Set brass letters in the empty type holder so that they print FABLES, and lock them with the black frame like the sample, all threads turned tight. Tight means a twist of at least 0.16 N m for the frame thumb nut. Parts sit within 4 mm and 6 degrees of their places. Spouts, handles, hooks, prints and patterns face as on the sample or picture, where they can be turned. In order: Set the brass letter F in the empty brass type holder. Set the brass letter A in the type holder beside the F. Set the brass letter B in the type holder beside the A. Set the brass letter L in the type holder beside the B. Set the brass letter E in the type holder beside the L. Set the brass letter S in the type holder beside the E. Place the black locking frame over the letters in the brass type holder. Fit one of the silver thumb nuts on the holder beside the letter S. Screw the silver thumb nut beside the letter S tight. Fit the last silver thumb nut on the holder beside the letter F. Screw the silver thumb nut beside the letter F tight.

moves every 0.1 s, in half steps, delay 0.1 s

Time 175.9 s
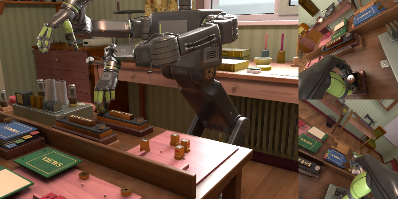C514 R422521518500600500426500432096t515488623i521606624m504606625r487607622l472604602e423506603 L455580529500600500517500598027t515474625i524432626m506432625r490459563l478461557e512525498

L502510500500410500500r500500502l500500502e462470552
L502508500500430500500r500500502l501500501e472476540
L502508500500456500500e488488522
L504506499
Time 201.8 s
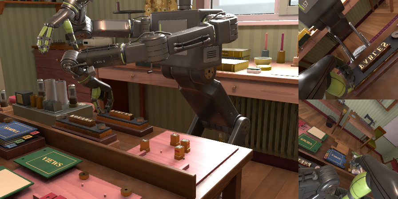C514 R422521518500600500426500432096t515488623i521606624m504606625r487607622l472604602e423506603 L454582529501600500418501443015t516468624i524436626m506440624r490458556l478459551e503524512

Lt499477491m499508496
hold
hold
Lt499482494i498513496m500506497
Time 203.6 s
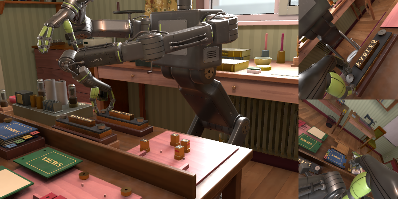C514 R422521518500600500426500432096t515488623i521606624m504606625r487607622l472604602e423506603 L454582529501600499412500453030t515475625i524431625m506431625r490459565l478460558e502524514

L504502501500474500500e510492481
L504502499500452502500
L504502499500434502500
L504502499500422502500
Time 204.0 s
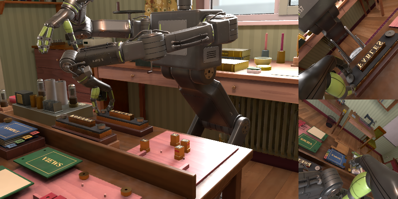C514 R422521518500600500426500432096t515488623i521606624m504606625r487607622l472604602e424507603 L454582529501600499426500433029t515475625i524431625m506432625r490460566l478460559e506524505

L502502500500420500500
L502502500500428500500e552504440
L502502500502440502500
L502502500502458502500m500499500
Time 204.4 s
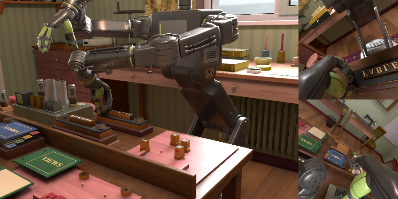C514 R422521518500600500426500432096t515488623i521606624m504606625r487607622l472604602e423507603 L454582529501600499472499404029t515475625i524431625m506432625r490460566l478460559e517526492

L502502500500474500500
L504502501500488500500
Lt501499500
hold
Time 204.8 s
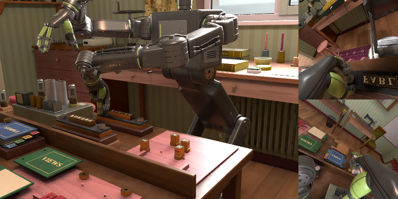C514 R422521518500600500426500432096t515488623i521606624m504606625r487607622l472604602e423507603 L454582529501600500489500401030t514476625i524431625m506431625r490460566l478460559e520527490

hold
Lt501493500i500505500m500505500
hold
Lt501493500i500505500m500505500
Lt501491499i500505500m500505500
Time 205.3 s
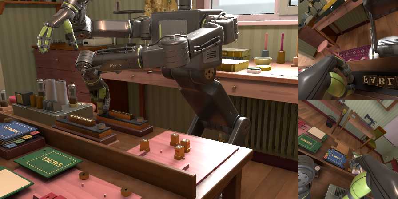C514 R422521518500600500426500432096t515488623i521606624m504606625r487607622l472604602e423507603 L454582529500600500489500401024t514475625i524435626m506436625r490460566l478460559e520526490

Lt501490499i500501500m500505500
Lt502490499m500501500
Lt502490497i499506498m500503498
L502504500t503476492i498513496m499510495r500500498l501500498
Lt504465484i497519493m499516492r500500497
Lt505463483i497520493m499517492r500500497l501500497
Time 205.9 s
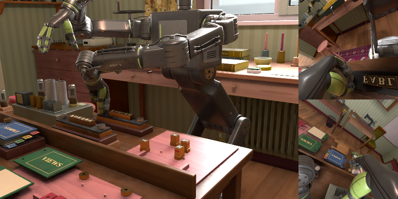C514 R422521518500600500426500432096t515488623i521606624m504606625r487607622l472604602e423507603 L454582529500600500489500401017t514470625i524437626m506438625r490460566l478460559e520526490

Li496520492r500500497
Lt504464483r500500497l500500498
L502502502500504500500r500500497l500500498
L502502502500508500500r500500497l500499498
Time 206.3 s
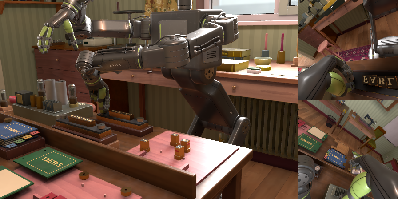C514 R422521518500600500426500432096t515488623i521606624m504606625r487607622l472604602e423507603 L454582529501600500488500401016t515469625i524438626m506439625r490460561l479460555e520526490

L502502502500516500500
L502502502500524500500r500499497l500499498
L502502502500530500500
L504502503500534500500
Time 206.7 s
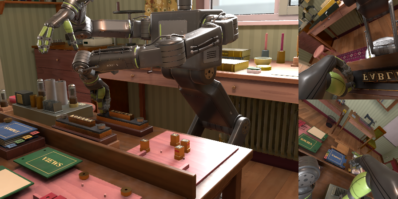C514 R422521518500600500426500432096t515488623i521606624m504606625r487607622l472604602e423507603 L454582529501600500473500404016t516469625i523437626m506440624r490459557l478459552e516526494

L504502501500536500500t502463483m499514493r499499499l500499498e470488531
L506502501500538500500
L506502501500540500500
L506502501500540500500t499463483i498522492m500511495r500498499
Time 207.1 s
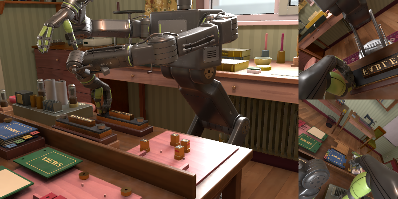C514 R422521518500600500426500432096t515488623i521606624m504606625r487607622l472604602e423506603 L454582529500600500448500415014t519469625i522436626m505443624r490459556l478458551e510525500

L506502499500538500500
L506502499500538500500t496463482m500509495
L506502501500538500500
L506502501498534500500
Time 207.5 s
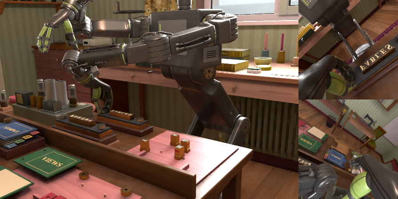C514 R422521518500600500426500432096t515488623i521606624m504606625r487607622l472604602e423506603 L454582529500600500427500432013t519468625i526437626m504443624r490457556l478458551e506524507

L506502499498528500500t494464483i495521492m501510495
L506502499500522500500
L506502499500514500500
hold
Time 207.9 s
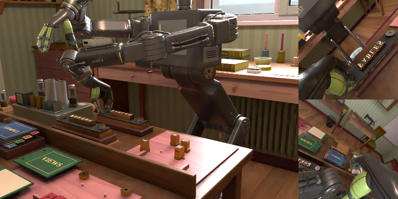C514 R422521518500600500426500432096t515488623i521606624m504606625r487607622l472604602e423506603 L454582529501600500418501443013t519468625i525437626m505443624r490457556l478458551e504524510

Lt492464482
hold
hold
Lt495481493i498511496m501505497
